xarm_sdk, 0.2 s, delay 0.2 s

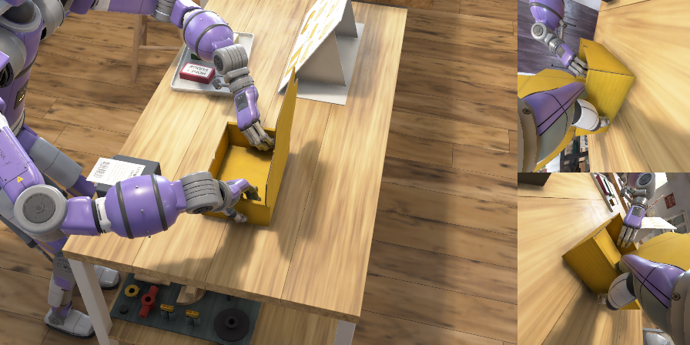R 630 -135 24, 41 2 -91, -4 100 0, 17, tips 16 45 121, 21 78 125, 4 77 125, -12 75 121. L 623 125 27, 66 2 -75, -5 100 -2, 5, tips 17 -50 123, 21 -69 125, 4 -70 125, -12 -71 122. Base. Camera 862 -976 1088, -16 67 -72, 97 24 1
right.set_servo_cartesian([630.5, -135.4, 24.2, 179.7, 23.9, -177.8])
right.set_gripper_position(154)
right.move_thumb(16.3, 45.2, 120.9)
right.move_index(21.2, 78.3, 125.2)
right.move_middle(3.9, 76.8, 124.6)
right.move_ring(-12.4, 74.7, 121.2)
left.set_servo_cartesian([623.1, 125.4, 27.2, -178.3, 41.4, -175.9])
left.set_gripper_position(44)
left.move_thumb(16.9, -50.0, 122.7)
left.move_index(21.2, -69.4, 124.7)
left.move_middle(4.3, -70.4, 124.7)
left.move_ring(-12.1, -70.8, 121.7)
base.move(0.0, 0.0, 0.0)

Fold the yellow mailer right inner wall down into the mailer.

right.set_servo_cartesian([632.0, -136.6, 23.5, 179.9, 23.9, -178.0])
right.set_gripper_position(0)
right.move_thumb(19.1, 69.6, 108.6)
right.move_index(20.7, 59.0, 122.0)
right.move_middle(4.3, 65.4, 122.3)
right.move_ring(-12.5, 67.3, 120.3)
left.set_servo_cartesian([622.4, 127.9, 13.6, -180.0, 44.0, -177.2])
left.set_gripper_position(0)
left.move_thumb(17.4, -64.5, 115.0)
left.move_index(20.7, -63.6, 122.7)
left.move_middle(4.3, -66.3, 123.5)
left.move_ring(-11.9, -67.3, 120.9)
